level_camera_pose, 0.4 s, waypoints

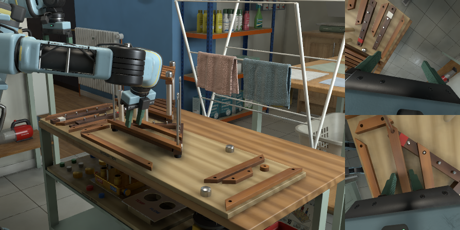R -137 436 1350, -21 95 22, 74 1 67, 35. L -470 237 1686, 0 100 1, -89 0 47, 110. Base. Camera 510, 0 29 96, 100 0 0
R466609587479595522574501567035 L383559672500600501411500547110 B500500500

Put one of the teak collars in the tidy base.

R466569587479595522574501567035
